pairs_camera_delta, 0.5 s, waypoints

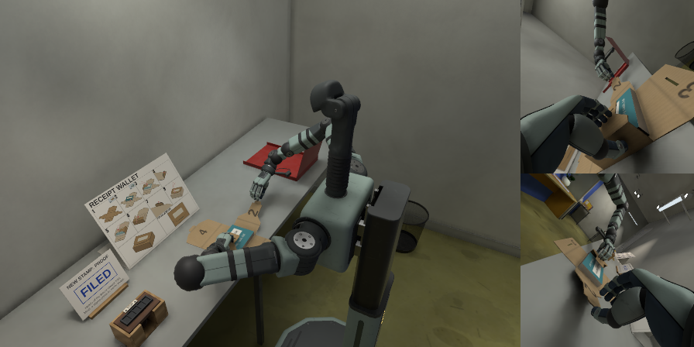R -5 108 1606, -20 94 27, -52 13 -84, 21, tips 13 23 104, 17 56 105, 3 56 105, -11 56 102. L -121 289 1402, 12 48 87, -16 87 -46, 44, tips 12 -11 104, 18 -67 105, 3 -68 105, -10 -68 102. Base. Camera 1061, -3 -83 -56

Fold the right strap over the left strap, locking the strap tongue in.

R: position x=+1 y=+16 z=+9 rotation rx=-0.5 ry=-6.1 rz=-4.0 grip=+1 thumb thumb_x=+0 thumb_y=+0 thumb_z=+0 index index_x=+0 index_y=+0 index_z=+0 middle middle_x=+0 middle_y=+0 middle_z=+0 ring ring_x=+0 ring_y=+0 ring_z=+0 | L: position x=+0 y=+0 z=+0 rotation rx=+0.0 ry=+0.0 rz=-0.1 grip=-1 thumb thumb_x=+1 thumb_y=+0 thumb_z=+0 index index_x=+0 index_y=+0 index_z=+0 middle middle_x=+1 middle_y=+0 middle_z=+0 ring ring_x=+0 ring_y=+0 ring_z=+0 | base forward=+0 left=+0 turn_left=+0.0
